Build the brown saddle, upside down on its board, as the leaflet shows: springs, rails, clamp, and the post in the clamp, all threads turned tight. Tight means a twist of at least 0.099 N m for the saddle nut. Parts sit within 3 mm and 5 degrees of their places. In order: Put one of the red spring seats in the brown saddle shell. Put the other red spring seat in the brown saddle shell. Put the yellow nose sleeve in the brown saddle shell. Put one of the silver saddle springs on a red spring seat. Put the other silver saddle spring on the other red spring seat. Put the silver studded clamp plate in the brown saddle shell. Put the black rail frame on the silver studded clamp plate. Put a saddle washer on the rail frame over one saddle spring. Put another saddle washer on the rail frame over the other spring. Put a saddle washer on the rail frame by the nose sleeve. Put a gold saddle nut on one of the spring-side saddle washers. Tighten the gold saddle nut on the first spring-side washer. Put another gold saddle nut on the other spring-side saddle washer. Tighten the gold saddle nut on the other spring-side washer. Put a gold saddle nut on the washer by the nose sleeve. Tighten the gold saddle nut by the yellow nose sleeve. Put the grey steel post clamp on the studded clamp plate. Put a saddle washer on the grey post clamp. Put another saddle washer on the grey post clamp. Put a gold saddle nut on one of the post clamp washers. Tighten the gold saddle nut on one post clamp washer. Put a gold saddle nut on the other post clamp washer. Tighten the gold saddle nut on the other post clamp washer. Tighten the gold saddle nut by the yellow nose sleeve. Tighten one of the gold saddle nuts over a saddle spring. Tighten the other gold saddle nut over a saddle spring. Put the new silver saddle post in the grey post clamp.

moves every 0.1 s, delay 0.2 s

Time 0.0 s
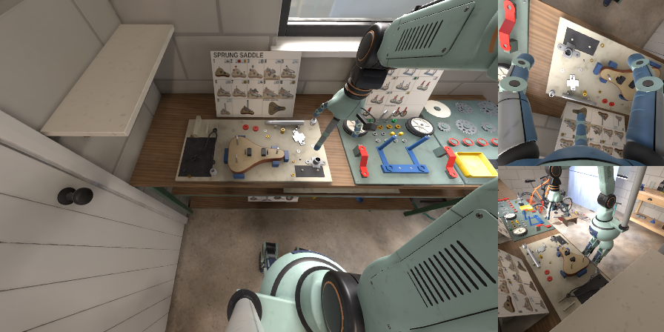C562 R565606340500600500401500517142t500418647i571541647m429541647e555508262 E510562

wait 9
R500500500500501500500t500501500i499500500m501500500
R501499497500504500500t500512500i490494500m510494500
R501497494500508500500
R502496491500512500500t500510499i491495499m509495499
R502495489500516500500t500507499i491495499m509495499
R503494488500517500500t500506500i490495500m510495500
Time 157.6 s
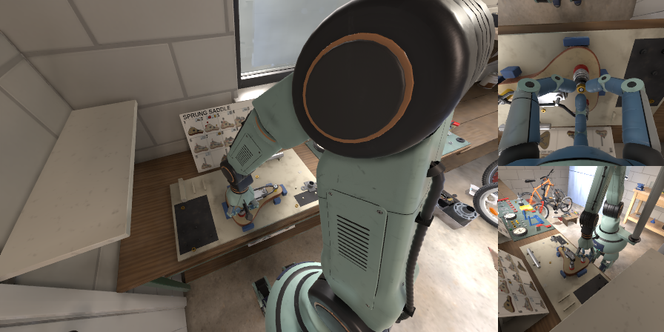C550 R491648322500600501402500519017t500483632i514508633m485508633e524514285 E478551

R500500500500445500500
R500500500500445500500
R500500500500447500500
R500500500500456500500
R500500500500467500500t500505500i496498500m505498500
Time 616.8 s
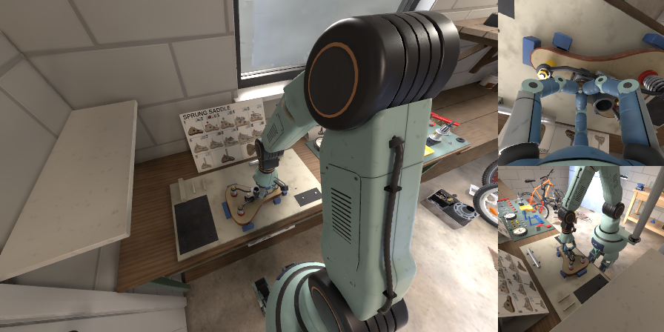C550 R514652344500600500403500477008t500487632i510506631m490506632e530519298 E478551

hold
Rt500509494i488494491m511491492
hold
Rt500510493i486494490m512490490
hold
Rt500511492i485493489m513490489
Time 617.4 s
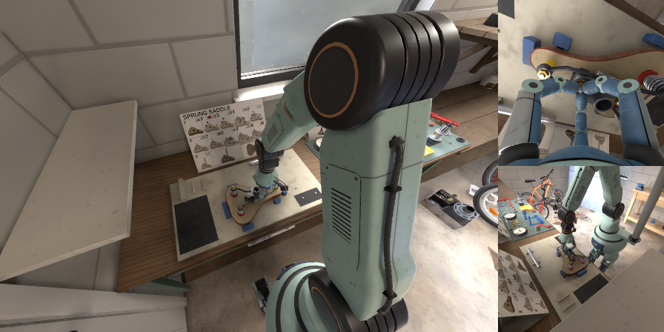C550 R514652344500600500403500477008t500487632i510506631m490506632e530518298 E478551

Rt500512492i484493488m513489488
hold
Rt500513491i483493487m515488487
Rt500513490i483492486m515488486
Ri482492485m516488485
hold
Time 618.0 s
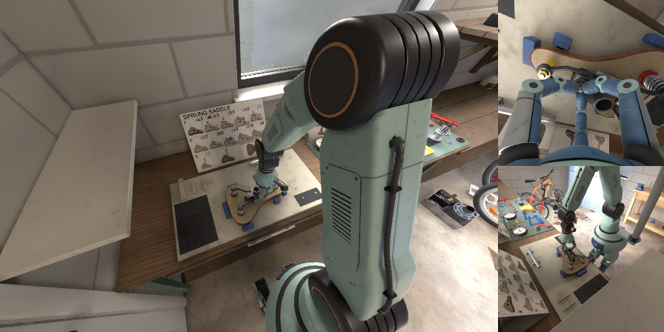C550 R514652344500600500403500477008t500488632i510506632m490506632e530518298 E478551

hold
hold
R500501500500506500500
R500501500500511500500
R500501500500508500500
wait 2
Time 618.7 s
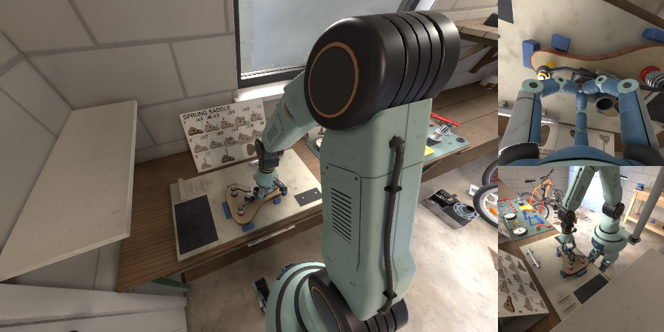C550 R514652344500600500401500485008t500488632i510505632m490506632e530518298 E478551

R500501500500506500500
R500501500500511500500
R500501500500508500500t500514490m515487485
hold
hold
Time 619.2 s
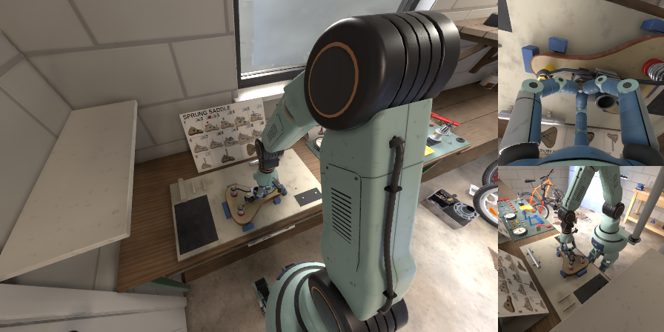C550 R514652344500600500400500496008t500488632i510505632m490506632e530518298 E478551

Rt500510492i485494489m512490489
R500501500500497500500t500504498i495498497m504496497
R500501500500481500500t500499500i501500500m499500500
R500502500500467500500t500497500i503502500m497502500
R500502500500475500500t500494500i505502500m496503500
